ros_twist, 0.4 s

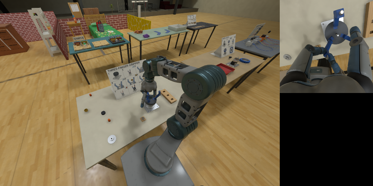R 417 -114 190, -3 0 -100, -80 -61 2, 10, tips 0 -15 157, 100 0 155, 0 15 157, -98 0 155. Base. Head -24 47. Camera 13 131 724, 63 -28 -73, -40 -92 0

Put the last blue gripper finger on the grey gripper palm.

twist: {linear: {x: 0.000, y: 0.000, z: -0.021}, angular: {x: 0.00, y: 0.00, z: 0.00}}
gripper: {position: 0.000}
thumb: {thumb_x: 0.000, thumb_y: 0.000, thumb_z: 0.000}
index: {index_x: 0.000, index_y: 0.000, index_z: 0.000}
middle: {middle_x: 0.000, middle_y: 0.000, middle_z: 0.000}
ring: {ring_x: 0.003, ring_y: 0.000, ring_z: 0.001}
cmd_vel: {linear: {x: 0.000, y: 0.000}, angular: {z: 0.000}}
head: {pan: 0.00, tilt: 0.00}
